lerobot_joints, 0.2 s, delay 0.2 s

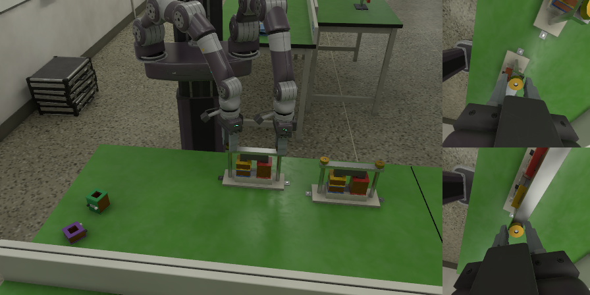R joints -39 48 28 66 0 39 -77, 433 109 162, 0 0 -100, 90 43 0, 37. L joints 14 38 34 81 0 28 77, 466 287 162, 0 0 -100, 100 2 0, 37. Torso joints 862. Base. Camera 1566 52 948, -82 2 -58, 4 100 -2
{"right_j1.pos": -38.7, "right_j2.pos": 48.0, "right_j3.pos": 27.7, "right_j4.pos": 65.7, "right_j5.pos": -0.2, "right_j6.pos": 38.7, "right_j7.pos": -76.9, "right_grip.pos": 40, "left_j1.pos": 13.5, "left_j2.pos": 37.5, "left_j3.pos": 33.5, "left_j4.pos": 81.1, "left_j5.pos": 0.1, "left_j6.pos": 27.9, "left_j7.pos": 77.2, "left_grip.pos": 40, "t1.pos": 861.7, "forward.pos": 0.0, "left.pos": 0.0, "turn_left.pos": 0.0}

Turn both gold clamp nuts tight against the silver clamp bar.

{"right_j1.pos": -38.6, "right_j2.pos": 47.8, "right_j3.pos": 27.9, "right_j4.pos": 66.0, "right_j5.pos": 0.1, "right_j6.pos": 38.1, "right_j7.pos": -103.4, "right_grip.pos": 40, "left_j1.pos": 13.5, "left_j2.pos": 37.3, "left_j3.pos": 33.7, "left_j4.pos": 81.4, "left_j5.pos": -0.1, "left_j6.pos": 27.4, "left_j7.pos": 103.7, "left_grip.pos": 40, "t1.pos": 861.7, "forward.pos": 0.0, "left.pos": 0.0, "turn_left.pos": 0.0}
